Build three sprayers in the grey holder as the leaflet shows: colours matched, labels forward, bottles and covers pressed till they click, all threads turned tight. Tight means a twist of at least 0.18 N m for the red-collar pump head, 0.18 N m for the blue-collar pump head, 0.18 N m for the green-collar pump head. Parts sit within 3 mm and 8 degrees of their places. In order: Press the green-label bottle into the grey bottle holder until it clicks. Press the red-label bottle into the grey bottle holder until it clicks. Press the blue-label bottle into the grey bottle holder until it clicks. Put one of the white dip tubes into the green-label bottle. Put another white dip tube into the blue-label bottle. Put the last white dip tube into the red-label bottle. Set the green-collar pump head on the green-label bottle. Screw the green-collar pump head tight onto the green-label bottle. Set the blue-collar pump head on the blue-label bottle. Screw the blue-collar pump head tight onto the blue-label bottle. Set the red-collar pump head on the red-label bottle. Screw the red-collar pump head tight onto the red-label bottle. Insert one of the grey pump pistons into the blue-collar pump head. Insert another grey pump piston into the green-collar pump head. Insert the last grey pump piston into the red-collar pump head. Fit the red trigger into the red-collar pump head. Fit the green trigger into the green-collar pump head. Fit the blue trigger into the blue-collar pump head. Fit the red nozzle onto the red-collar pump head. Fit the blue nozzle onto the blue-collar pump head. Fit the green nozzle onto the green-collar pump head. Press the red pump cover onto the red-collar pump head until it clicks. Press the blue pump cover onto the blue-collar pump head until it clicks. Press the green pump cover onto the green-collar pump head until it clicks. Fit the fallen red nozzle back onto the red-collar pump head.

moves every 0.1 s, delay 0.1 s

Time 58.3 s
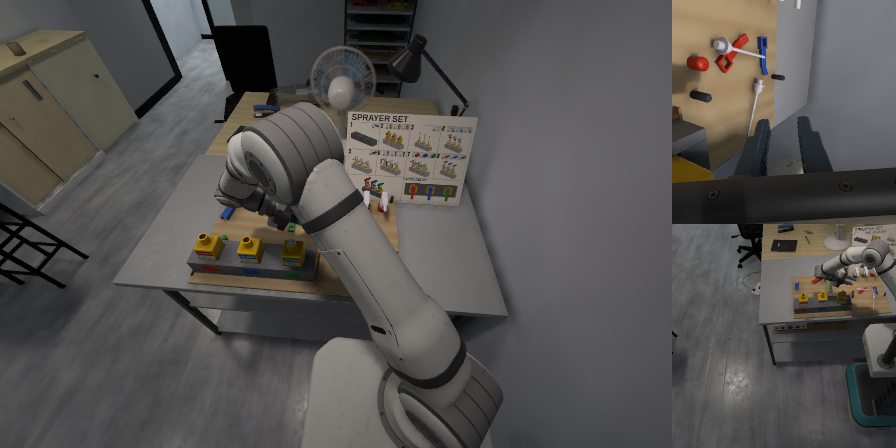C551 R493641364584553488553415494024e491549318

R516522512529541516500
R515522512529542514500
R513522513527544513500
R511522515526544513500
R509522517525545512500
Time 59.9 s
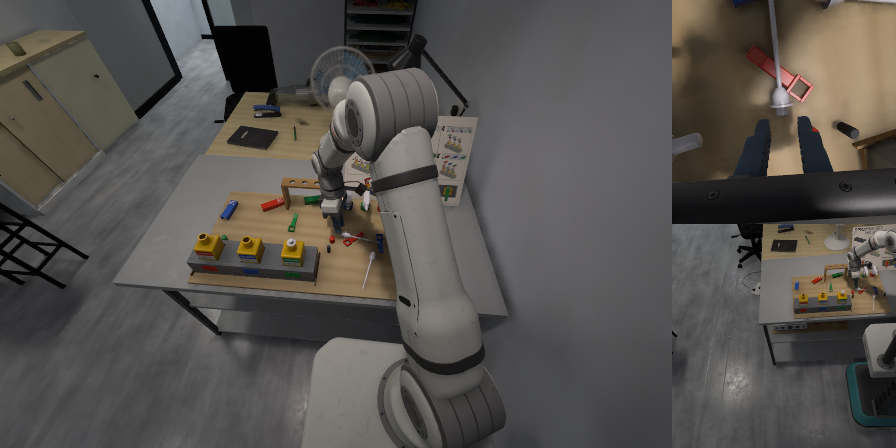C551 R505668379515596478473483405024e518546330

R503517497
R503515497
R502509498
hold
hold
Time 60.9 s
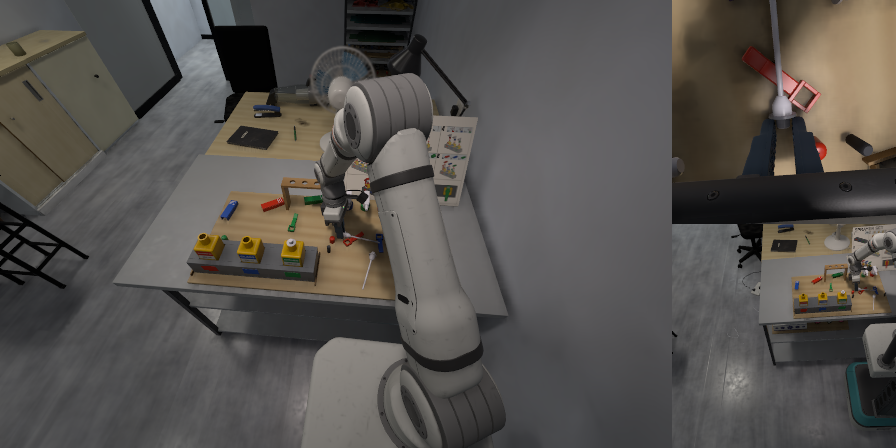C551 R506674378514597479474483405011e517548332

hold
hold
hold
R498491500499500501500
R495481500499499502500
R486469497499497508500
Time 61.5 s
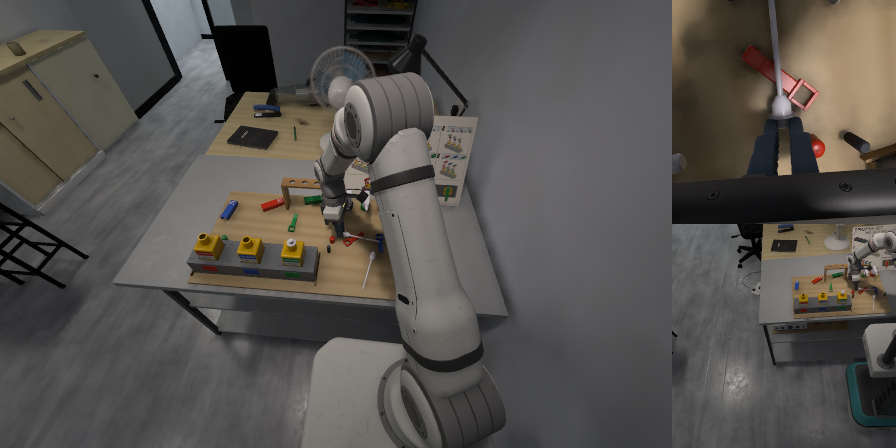C551 R505671378513597478475482405010e518546330

R474463491498494514500
R462457485496492522500
R453455480495489528500
R450453478494488531500
R449452478493487532500
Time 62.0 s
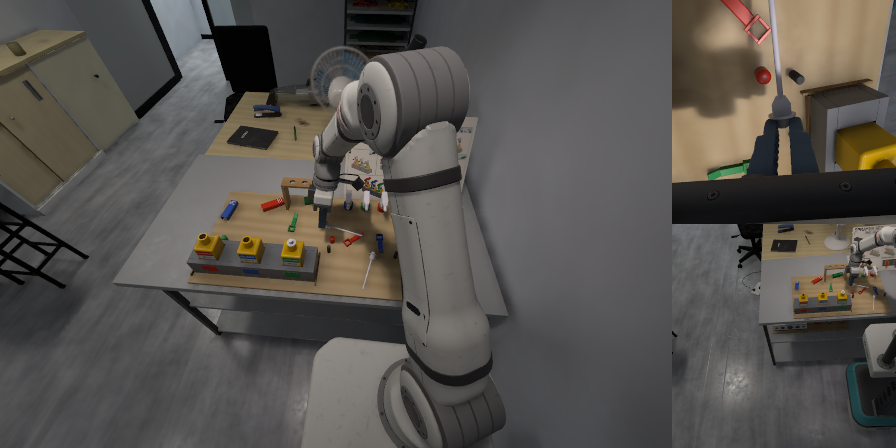C551 R486650370480594473499472404010e521535319

R449450478493487534500
R449448478494486536500
R450447477494486537500
R450447478494486538500
R450449478494486539500
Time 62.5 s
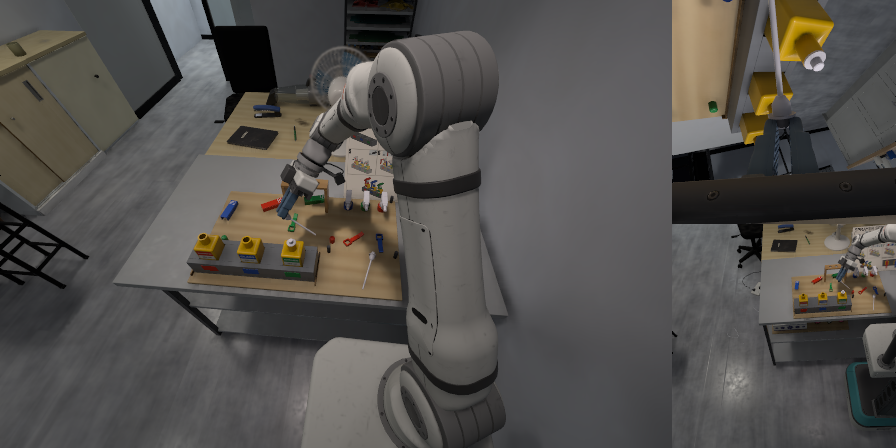C551 R460623359439565455539475411010e522532315

R452451479495486539500
R458458482495488536500
R467469485496490530500
R480488491497493520500
R491503495498497510500
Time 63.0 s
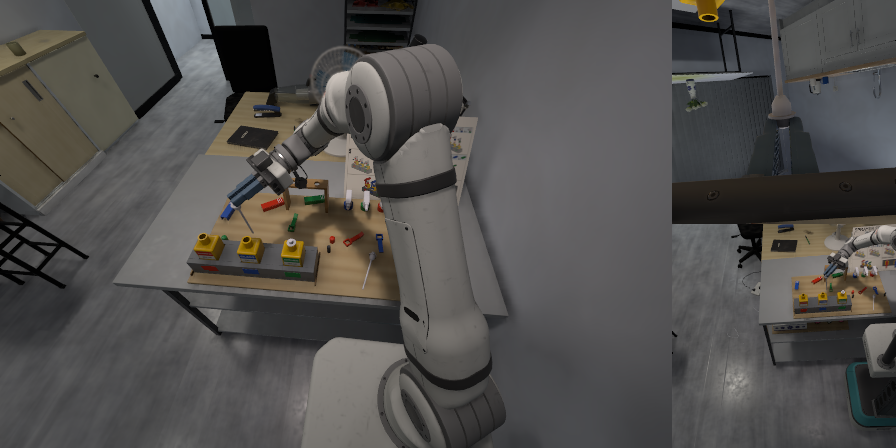C551 R442606351425524438563499422010e516537319

R498508498499499504500
hold
hold
hold
R500508501500500499500
R500517501499500499500
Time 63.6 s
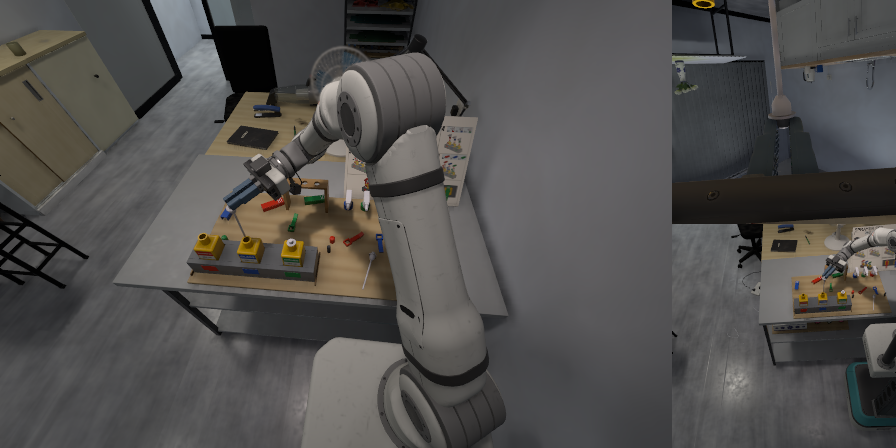C551 R441608351425521438564501423010e515539321

R500532501499500499500
R500542500
R500547499
R500544500
R501534500
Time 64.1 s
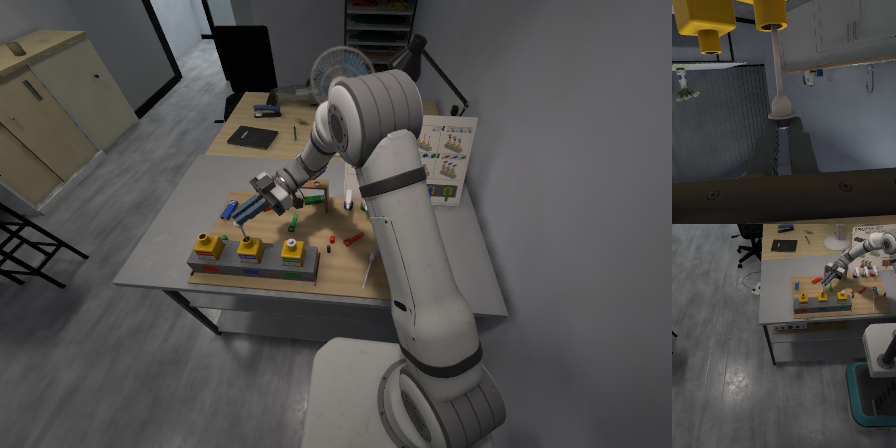C551 R441626351425521437564499423010e511548330

R501523500
R500511499
hold
R500500500
hold
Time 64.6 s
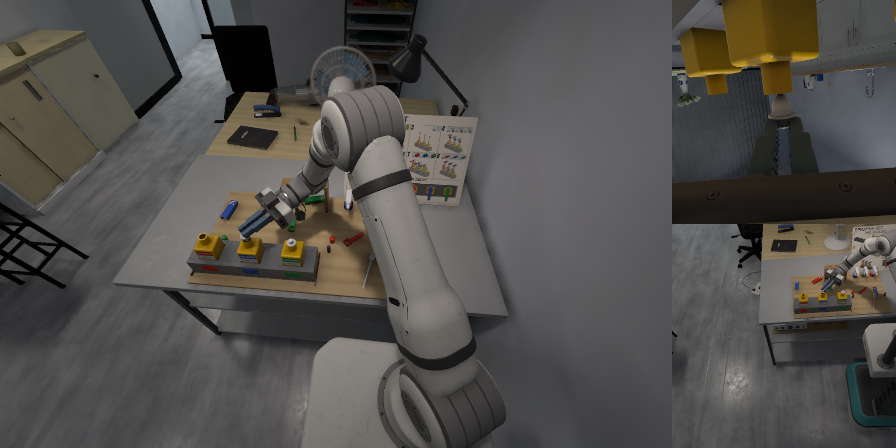C551 R441635351425521437564499423010e510552333

R500500500500500500509
R500503500499500500500
R500506500
R500509501499500500509
R500509500
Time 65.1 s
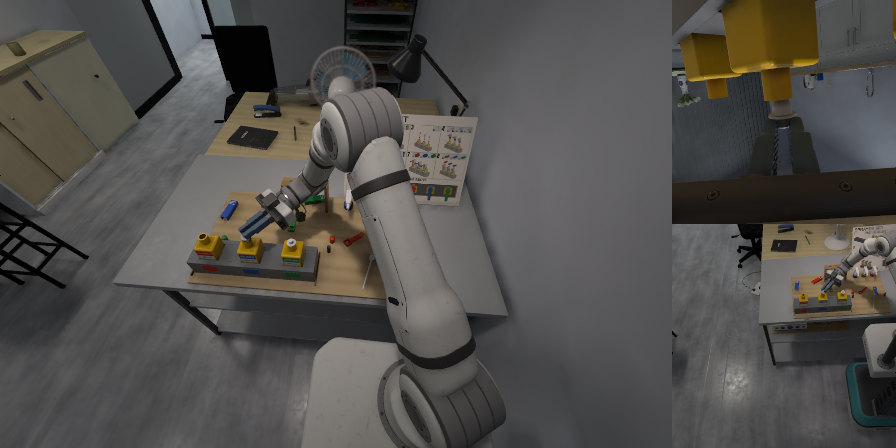C551 R441637351425520437564498423011e510553334

R500508500
R501506500500500499509
R501503500
R501502499500500500510
hold
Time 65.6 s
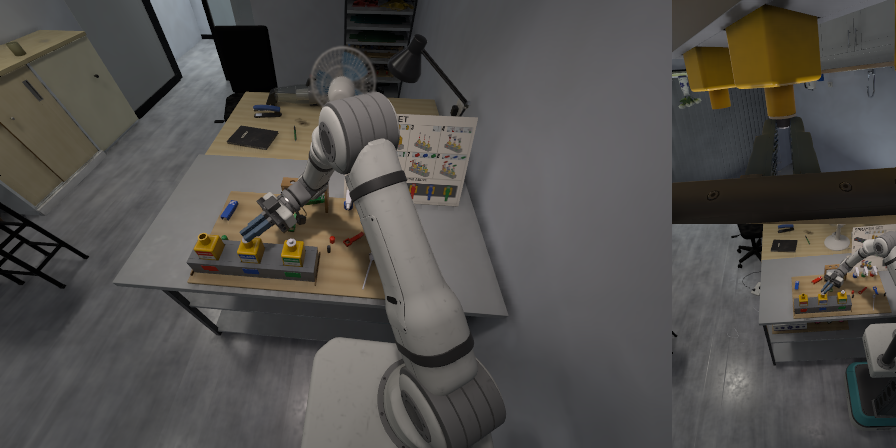C551 R441640351425520437564498423020e509555335

R500500500
hold
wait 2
R500495500
R500490500
R502487500502498501500
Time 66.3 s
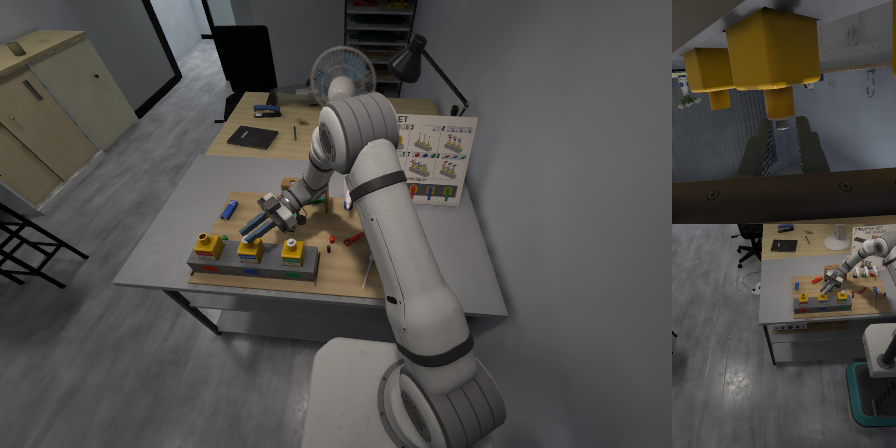C551 R441639351425520437564498423021e509554335

R504488501505496502500
R508492503508494504500
R512496504512491505500
R519501506518485508500
R526505509524479511500
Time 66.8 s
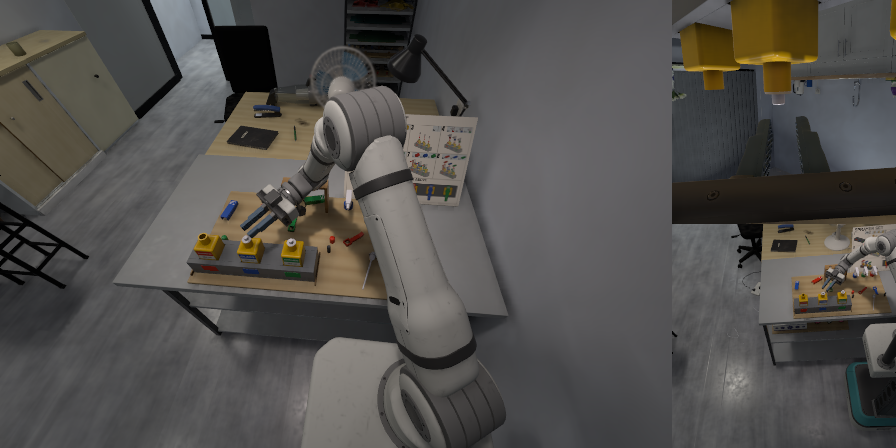C551 R445634353430525433571512431021e511552334

R535510510529473514500
R541512511531469515500
R544514509531465515500
R546515507529463515500
R547516504527460514500
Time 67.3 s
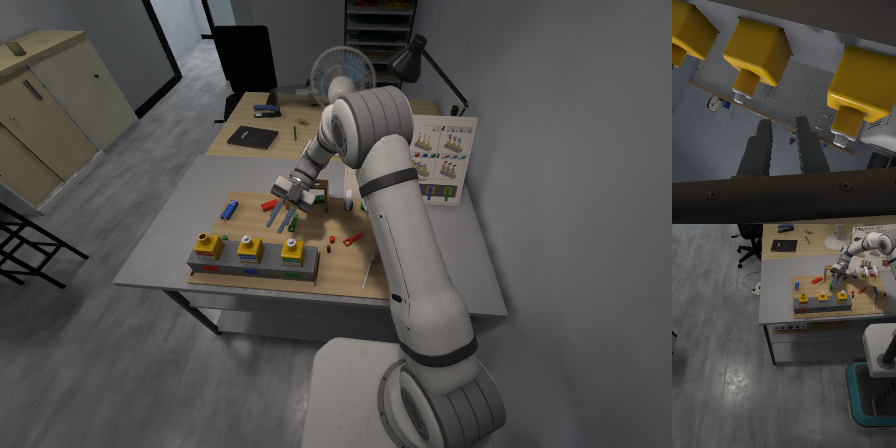C551 R464640357460550423584554491021e514552335

R547515502525459514497
R546515500522457513500
R545515499519455512500
R544515499517454511500
R544516500514453510500
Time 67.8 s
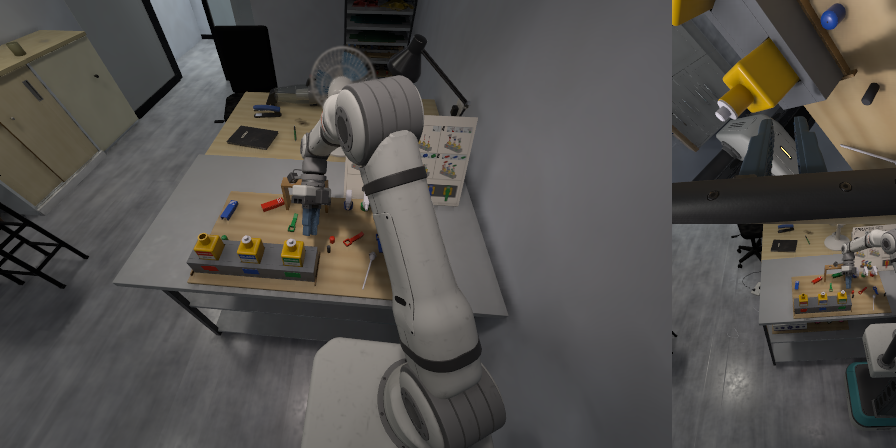C551 R488648358500574433546560566018e515546329

R544515500512452509500
R542515502510452509500
R541514503508452509500
R541514505506451508500
R539513505504450507500
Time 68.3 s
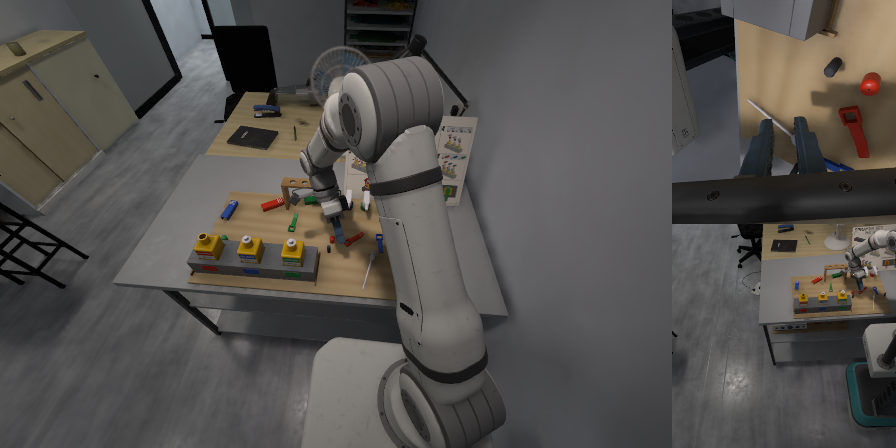C551 R509656359531587462470547583018e517538320

R537512505503451507500
R533514504501455506500
R527517502501461505500
R519518500500475503500
R512516499500488501500
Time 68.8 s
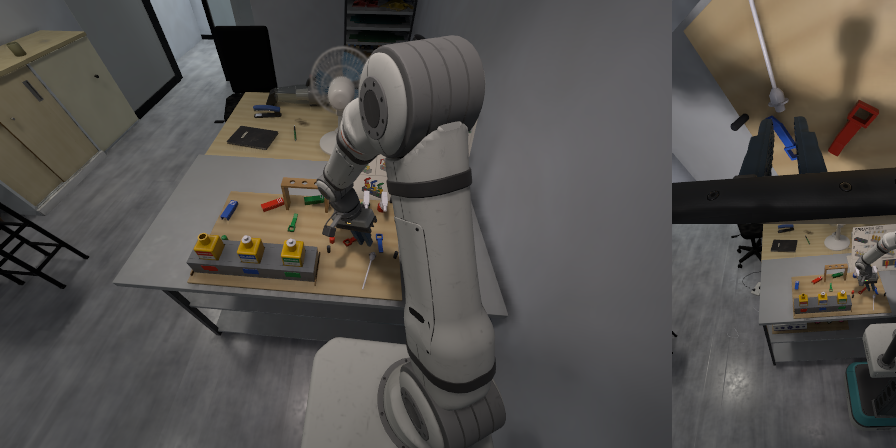C551 R526664361538592493416538538018e522533316

R506510500500496500500
hold
R500500499
hold
R500501500
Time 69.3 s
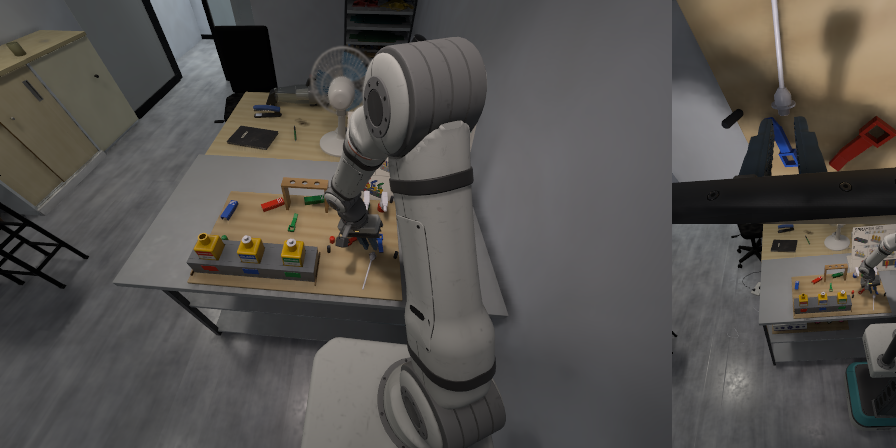C551 R528667361538592496414538533018e522534317

R503506500
R505512499
R506515499
R505514499
R503508499500501501500
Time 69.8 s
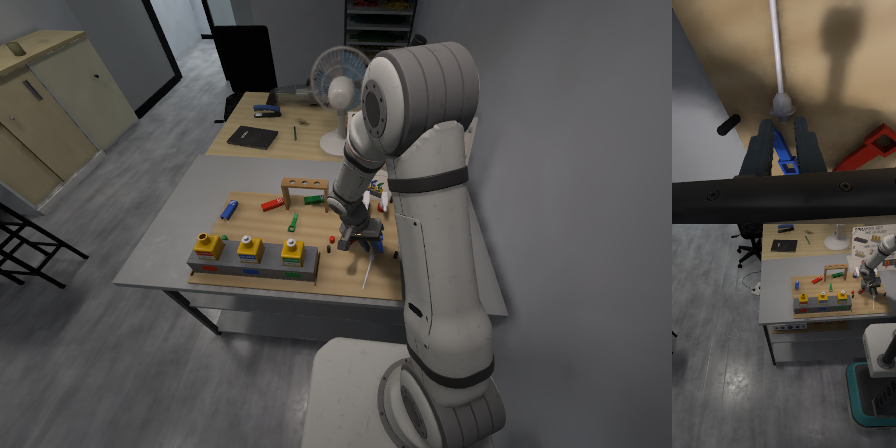C551 R530672360539592496414538533018e522537321

R501503499
hold
R500500500500500500482
hold
hold
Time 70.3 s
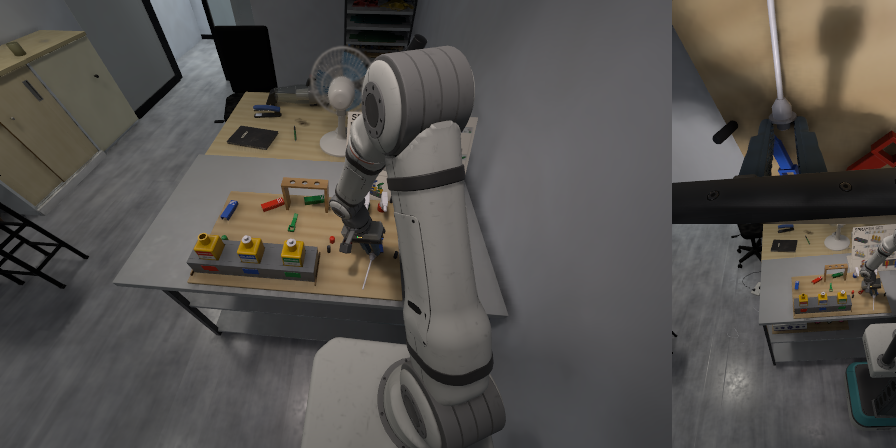C551 R531673360538593495414537534018e522537321

hold
hold
hold
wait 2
R497489500501500499500
R491478500502499499500
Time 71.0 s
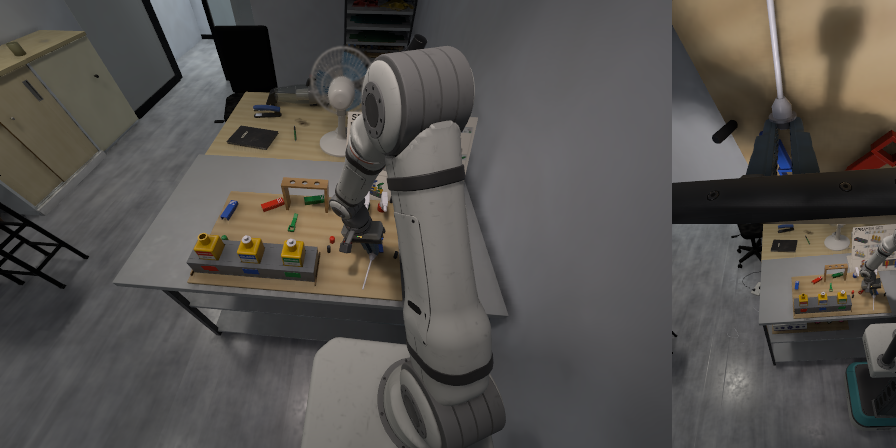C551 R530672360538592496414537534010e522536320

R477466498505497498500
R464460496509494496500
R451457494514491495500
R445458493518489494500
R442459492520488495500
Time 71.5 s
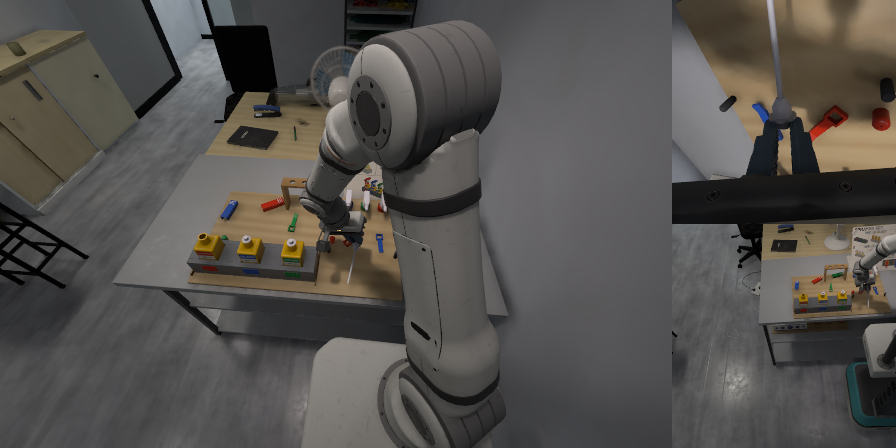C551 R511653358544588518413537531010e516527301

R440459492521487496500
R440458493522486497500
R439458495523485499500
R437459496524485501500
R434461496524485503500
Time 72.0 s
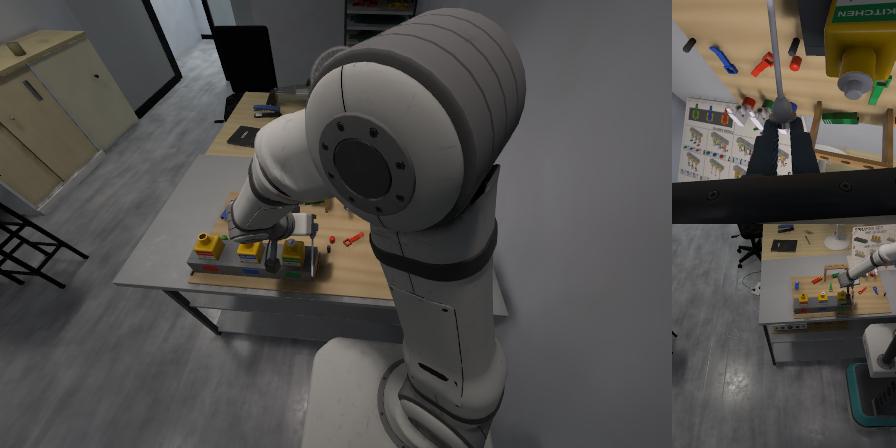C551 R480631355538570560407531522010e510523284

R431465498524485505500
R429469500524485506500
R427472502524485508500
R426473503525484509500
R426473504526483509500
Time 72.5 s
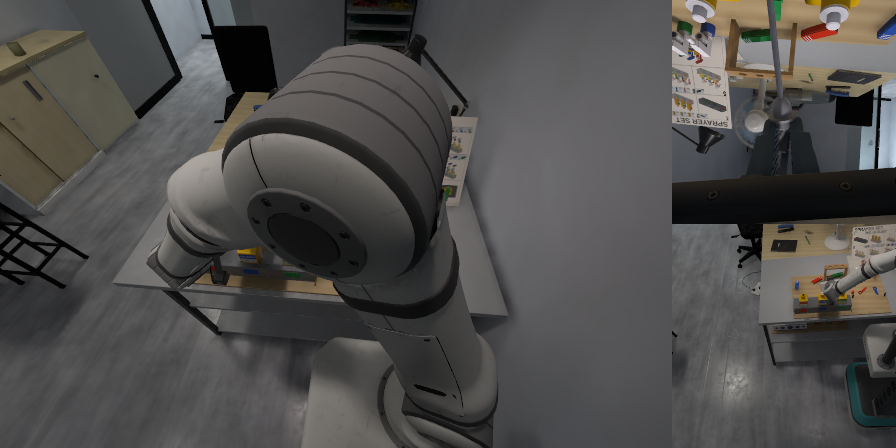C551 R444615356512540591401513507010e499526279

R427473504527483509500
R433478502525484509500
R443485499522486509500
R464498499514490506500
R484508500507495503500
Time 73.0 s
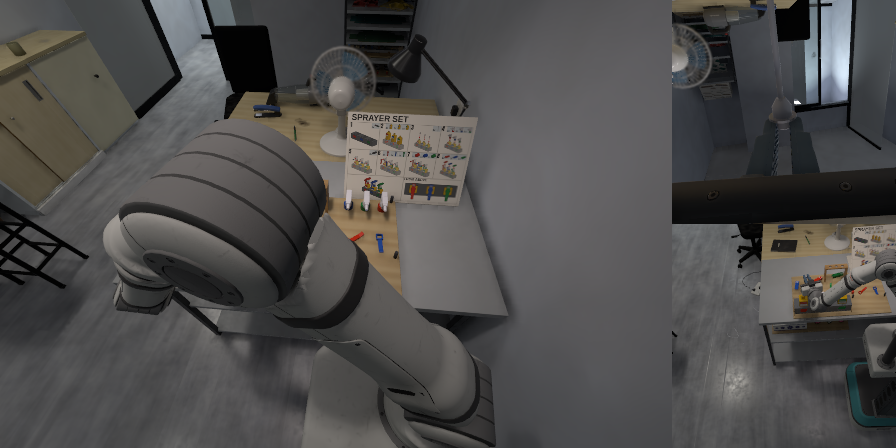C551 R413606356485502599401500485010e483536280

R497508501
R500504501
hold
R501500501500500500500
hold
hold
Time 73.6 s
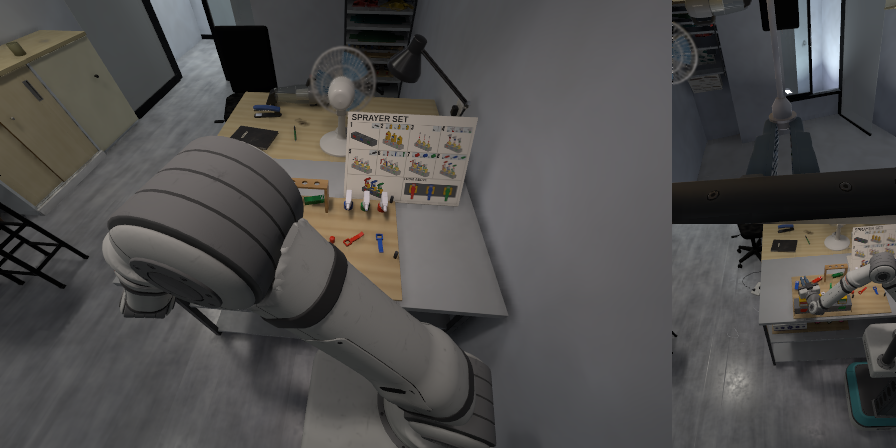C551 R412608356484500599401500484010e480538281

R501508500
R501518499499500500500
R501533499
R500542500
R500547500
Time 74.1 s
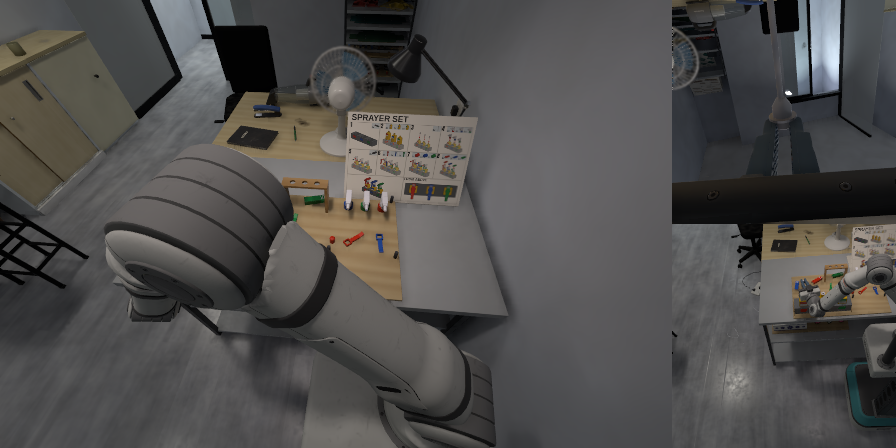C551 R412617356484501599401500484010e474544283

R500545500
R501535500
R500523500
R501511500
hold
